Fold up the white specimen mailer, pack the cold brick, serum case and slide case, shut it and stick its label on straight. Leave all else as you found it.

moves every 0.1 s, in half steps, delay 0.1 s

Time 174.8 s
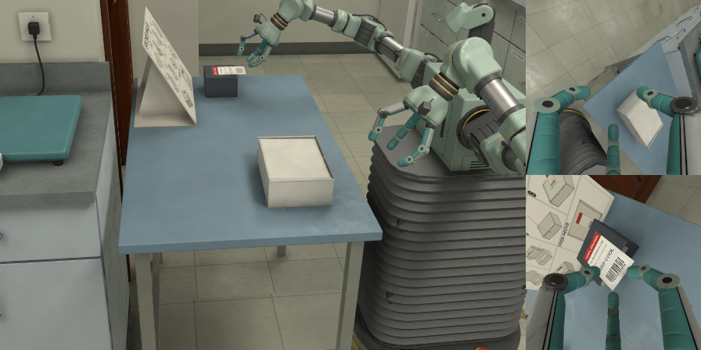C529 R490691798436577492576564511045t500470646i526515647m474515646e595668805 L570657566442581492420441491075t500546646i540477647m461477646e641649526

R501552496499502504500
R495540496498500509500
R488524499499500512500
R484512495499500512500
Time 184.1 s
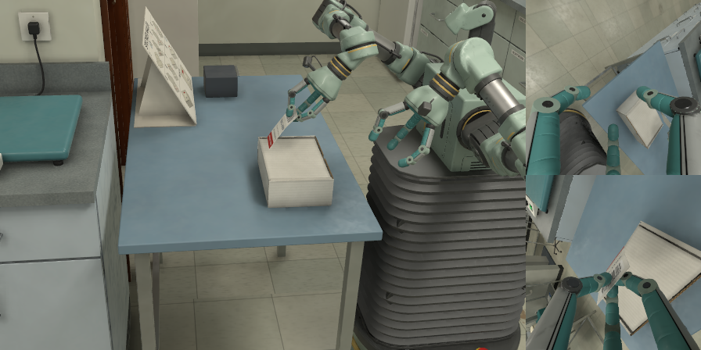C529 R523673639435575492575566509000t500489645i506502645m495501646e552629713 L570657566442581493420441491075t500546646i540477647m461477646e640649526

hold
R500496503
hold
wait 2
R508522503499502504500
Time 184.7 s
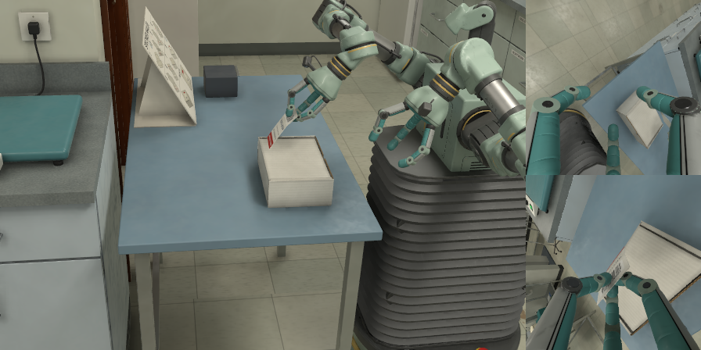C529 R522672639435575492575566509000t500489645i506502645m495501646e552629713 L570657566442581493420441491075t500546646i540477647m461477646e641649526

R515544504499502507500
R524556506500502510500
R534550506
R538544507499500507500
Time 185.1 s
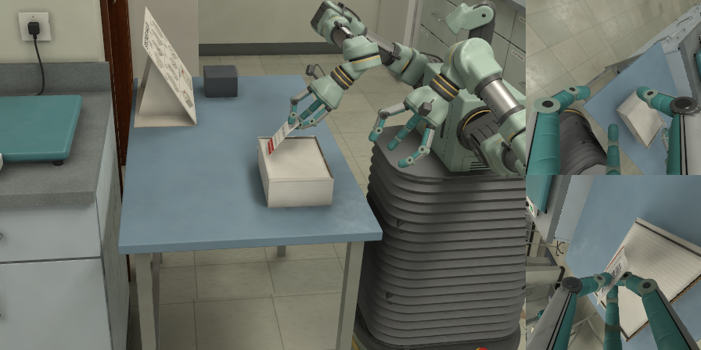C529 R525680639432572492572569508000t500489645i506502645m495501646e550631712 L570657566442581493420441491075t500546646i540477647m461477646e641649526

R539540508
R535538507499500504500
R529534508
R519524505
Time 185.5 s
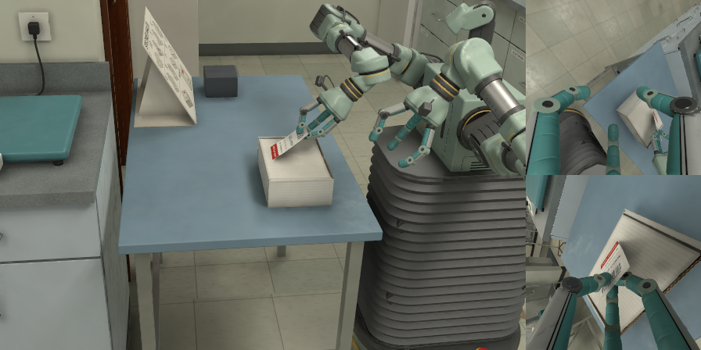C529 R530686640430571492570571508000t500489645i506502645m495501646e550633711 L570657566442581493420441491075t500546646i540477647m461477646e641649526

hold
hold
hold
hold
